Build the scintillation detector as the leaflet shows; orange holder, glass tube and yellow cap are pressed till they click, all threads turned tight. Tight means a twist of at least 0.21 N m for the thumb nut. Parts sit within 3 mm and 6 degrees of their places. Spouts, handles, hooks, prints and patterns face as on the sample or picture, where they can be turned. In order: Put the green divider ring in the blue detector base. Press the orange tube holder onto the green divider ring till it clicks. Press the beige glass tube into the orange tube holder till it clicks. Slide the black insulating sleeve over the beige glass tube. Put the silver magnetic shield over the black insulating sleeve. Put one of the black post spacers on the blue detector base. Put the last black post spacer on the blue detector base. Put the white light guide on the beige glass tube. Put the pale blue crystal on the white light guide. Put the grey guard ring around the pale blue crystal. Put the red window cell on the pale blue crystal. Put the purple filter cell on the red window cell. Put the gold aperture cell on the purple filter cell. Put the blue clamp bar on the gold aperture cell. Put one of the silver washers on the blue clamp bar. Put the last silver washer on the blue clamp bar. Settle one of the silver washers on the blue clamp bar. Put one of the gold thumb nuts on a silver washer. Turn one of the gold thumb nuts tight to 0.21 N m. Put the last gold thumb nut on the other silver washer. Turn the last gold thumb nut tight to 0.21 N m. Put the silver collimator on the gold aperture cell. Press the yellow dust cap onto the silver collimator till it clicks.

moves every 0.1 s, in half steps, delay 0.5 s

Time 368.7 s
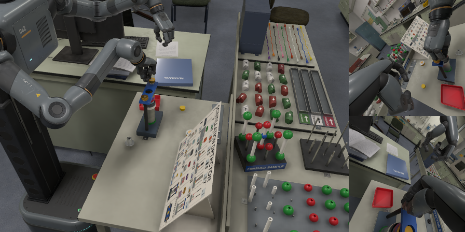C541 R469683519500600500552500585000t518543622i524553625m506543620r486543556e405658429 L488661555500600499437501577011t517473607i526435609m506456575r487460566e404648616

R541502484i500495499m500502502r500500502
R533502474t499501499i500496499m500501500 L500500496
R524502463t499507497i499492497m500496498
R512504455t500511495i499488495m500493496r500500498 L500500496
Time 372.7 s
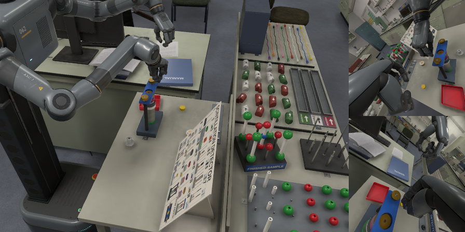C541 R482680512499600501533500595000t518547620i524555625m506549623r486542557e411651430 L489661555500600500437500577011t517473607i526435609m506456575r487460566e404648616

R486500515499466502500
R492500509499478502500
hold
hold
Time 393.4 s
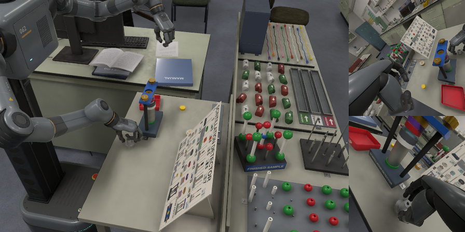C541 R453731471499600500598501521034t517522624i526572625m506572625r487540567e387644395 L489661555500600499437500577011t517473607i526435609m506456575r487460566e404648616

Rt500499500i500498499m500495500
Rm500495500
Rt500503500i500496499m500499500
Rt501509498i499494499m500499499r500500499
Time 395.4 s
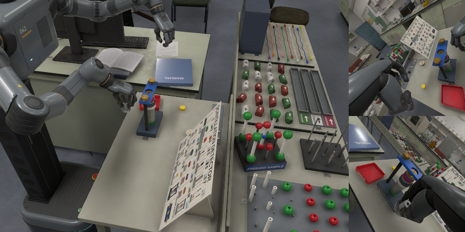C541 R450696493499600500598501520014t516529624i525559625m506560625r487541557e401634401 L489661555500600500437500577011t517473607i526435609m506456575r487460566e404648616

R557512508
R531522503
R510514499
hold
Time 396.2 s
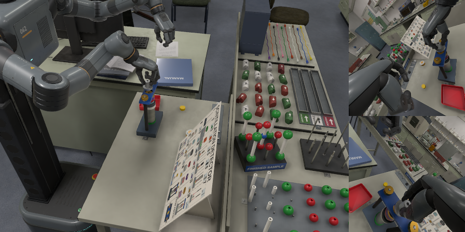C541 R474678504499600500598501521014t517529624i525559625m506560624r486542557e414625414 L489661555500600499437500577011t517473607i526435609m506456575r487460566e404648616

R499510497
R499512497504500498500
R500510500
R500510500500500500500
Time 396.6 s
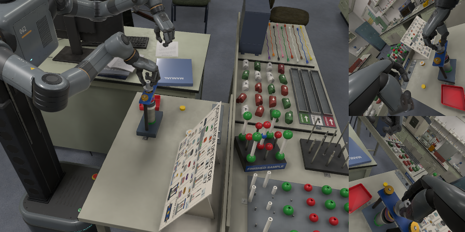C541 R474679504499600500598501521014t517529624i525559625m506560624r486542557e414626414 L489661555500600499437500577011t517473607i526435609m506456575r487460566e404648616

R500510500
hold
hold
hold
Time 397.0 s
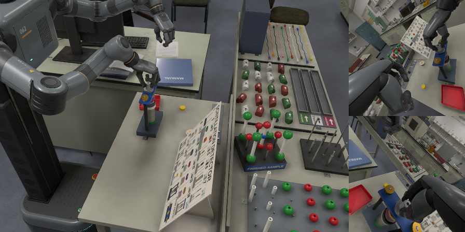C541 R474681503501600503598498522014t517529624i525559625m506560624r486542557e413628413 L489661555500600499437500577011t517473607i526435609m506456575r487460566e404648616

Lt500502504i500496505m500500504
Lt500513513i501483514m500496522
Lt500528516i503469515m500475542
Lt500535510i503468509m500451543
Li502477500m500443526
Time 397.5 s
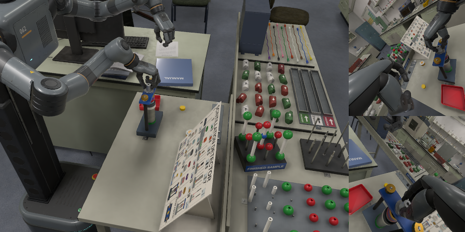C541 R474682503501600503598498522014t517529624i525559625m506559624r486542557e413629413 L489661555500600499437501577011t517473607i526435609m506456575r487460566e404648616

Lm500463507
Lt500505499m500480500
Lt500503499
hold
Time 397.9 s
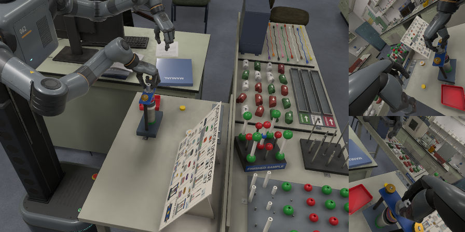C541 R474682504501600503598498522014t517529624i525559625m506559624r486542557e413629413 L489661555500600499437500577048t517492623i527410625m506445608r487460566e404648616

Rt502511497i499493498m500496498
Rt501504499i500498499m500499499
Rt500499500i500501500m500501500
Rt500499500i500501500m500501500
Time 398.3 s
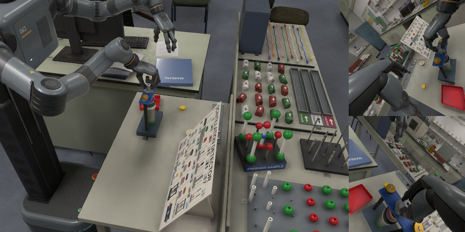C541 R474682504501600503598498522014t517529624i525559625m506559624r486542557e413629413 L489661555500600499437500577096t517512622i529394623m506395624r487460566e404648616

Rt500498500i500502500m500502500
Rt500498500i500502500m500502500
Rt500495500i501507500m500507500r500499502
Rt500494500i501509499m500508500r500499505
Rt500497500r500498506
Rt500500499r500499506
Rt500501500i500501500r500499505
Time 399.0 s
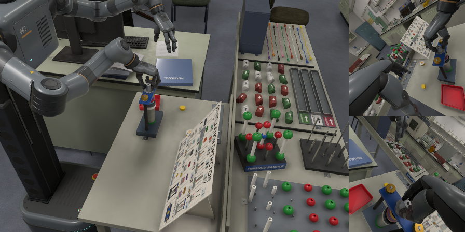C541 R474682504501600503598498522019t517527624i525562625m506562624r486542557e413629413 L489661555500600499437500577096t517513622i529394623m506393624r487460566e404648616

Rt500501500
R500496500r500500502 L501504498t500494502i499507501m500503500
R498476499e502482497 L507520493500498500500t500488502i499513501m500509500
R500454493e503468492 L514538485500496500500t500485502i499515501m500512500
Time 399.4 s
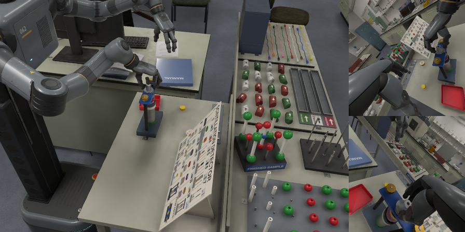C541 R474682504501600503598498522031t516522624i526570625m506570624r487540562e413629413 L489661555500600499437500577096t517513622i529394623m506393624r487460566e404648616

R506442466500496500500 L524562477500494500500t500488500i499513500m500512500
R509444434499492502500 L530580472500494500500t500491499i499513500m500512500
R512456408499490502500 L533588467500492500500t500491499i499512500m500512500
R514470397499490502500 L534590465501492498500t500487500i499505500m500512500
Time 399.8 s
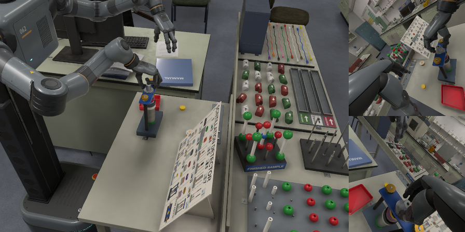C541 R474682504501600503598499522031t517523624i526571625m506570624r487540566e413629413 L489661555500600500437501577096t517510623i529399624m506395624r487460566e404648616

R515480393497490501500e440464438 L534592465501492498500t500493500i500505500m500511500
R515484393497490501500 L535592468501492498500t500495500m500505500
R515486393499490502500 L535592468499492497500t500497500i500503500m500504500
R515486393499488502500 L535592468499492497500t500501500i500501500m500501500
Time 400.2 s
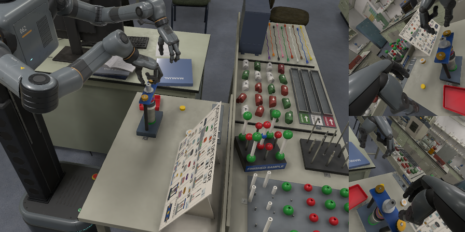C541 R475670494501600503597499525031t517523624i526570625m506570624r487540566e410621407 L495676550499600499433500575065t517495624i527417625m506410624r487460566e406652612

R515486393497488501500 L535592468500492500500t500497500i500502500m500503500r500500499
R516486391498490499500 L534592470500492500500t500499500i500501500m500501500r500500501
R515488393500490500500 L530590472501492498500t500497500i500501500m500501500r500500501
R513486394499490502500e467476485 L527588477501492498500t500499500r500500501
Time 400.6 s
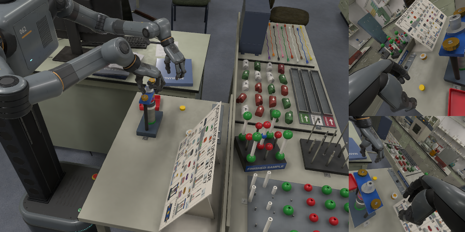C541 R478666471500600502595499533031t517523624i526570625m506570624r487540566e398614394 L502695542500600500429500570047t517485623i526423625m506422625r487460566e409659604

R514486397497490501500e473478490 L518572483
R514488402497490501500 L511552490499498497500
R509490420499490502500 L505528496499498497500
R505490444
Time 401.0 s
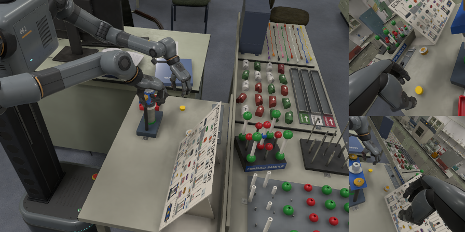C541 R481663448500600501592499540031t517523624i526570625m506570624r487540566e386609386 L510715536499600499425500566043t517484623i526424625m506424624r487460566e413664594

R502496471498496499500
R501498491498498499500
hold
hold
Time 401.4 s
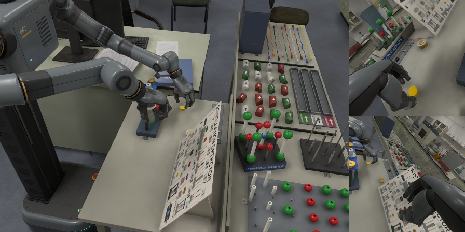C541 R484660426500600501588500547031t517523624i526570625m506570624r487540566e380605384 L513729532500600500423500564042t517483623i526424625m506424624r487460567e415667585

L502506501
L502514501
L500524500
L500530500
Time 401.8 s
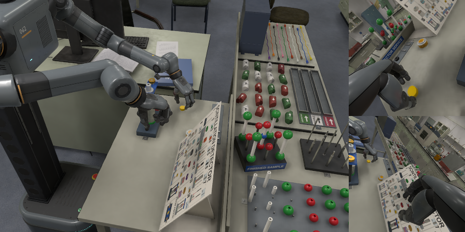C541 R485660421500600500587500549031t517523624i526570625m506570624r487540566e379605384 L513729532500600500423500564042t517483623i526424625m506424624r487460567e415667585

L500520500
hold
hold
Lt500495500i500505500m500505500
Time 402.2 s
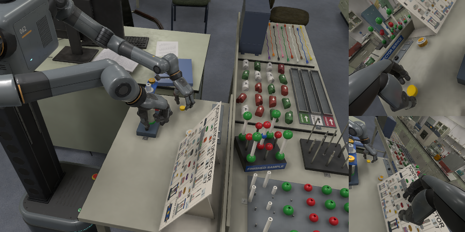C541 R485660421500600500587500549031t517523624i526570625m506570624r487540566e379605384 L513731532500600500423500564042t517483623i526424625m506424624r487460567e415667584

hold
Lm500505500
Lt500496500i500505500m500505500
Lt500496500i500505500m500505500
Lt500495500i500505500m500505500
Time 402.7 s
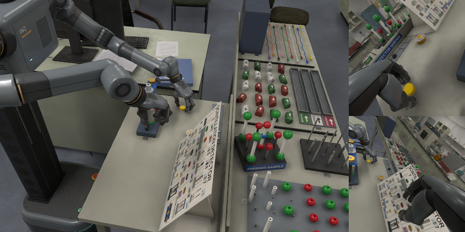C541 R485660421500600500587500549031t517523624i526570625m506570624r487540566e379605384 L513734532500600500423500564042t517483623i526424625m506424624r487460567e415668583

Lt500495500i500505500m500505500
Lt500495500i500505500m500505500
Lt500494500i500505500m500505500
Lt500499500i500500499m500505500
